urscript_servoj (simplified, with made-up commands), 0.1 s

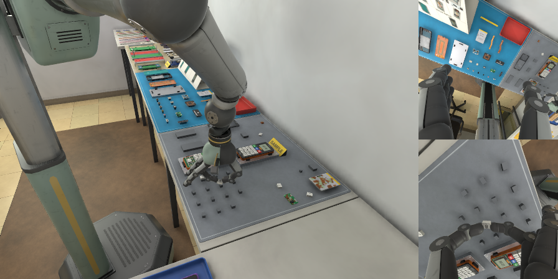R joints 67 97 -110 120 -49 -18 -27, 256 -481 47, 1 -1 -100, -69 73 -1, 10, tips 0 -17 129, 23 95 135, 0 11 131, -23 95 135. L joints 130 4 -126 74 -72 47 -116, 594 52 430, 0 0 -100, 0 -100 0, 126, tips 0 76 145, 23 -74 147, 0 -74 147, -23 -74 147. Torso joints 879. Base. Camera -113 -866 557, 54 63 -56, 76 -65 0
right: servoj([1.1759, 1.6856, -1.9241, 2.0899, -0.8631, -0.3138, -0.4763])
right: rq_move(235)
right: set_thumb([0.000, -0.017, 0.129])
right: set_index([0.023, 0.095, 0.135])
right: set_middle([0.000, 0.011, 0.131])
right: set_ring([-0.023, 0.095, 0.135])
left: servoj([2.2723, 0.0666, -2.1915, 1.2831, -1.2559, 0.8228, -2.0173])
left: rq_move(0)
left: set_thumb([0.000, 0.076, 0.145])
left: set_index([0.023, -0.074, 0.147])
left: set_middle([0.000, -0.074, 0.147])
left: set_ring([-0.023, -0.074, 0.147])
set_torso([0.879])
set_base([0.000, 0.000, 0.0000])

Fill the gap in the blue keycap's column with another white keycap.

right: servoj([1.1621, 1.5822, -1.9112, 2.1739, -0.9106, -0.3987, 0.0847])
right: rq_move(242)
right: set_thumb([0.000, -0.015, 0.128])
right: set_index([0.023, 0.096, 0.135])
right: set_middle([0.000, 0.009, 0.130])
left: servoj([2.2715, 0.0651, -2.1918, 1.2817, -1.2558, 0.8229, -2.0170])
set_base([0.000, 0.000, 0.0003])
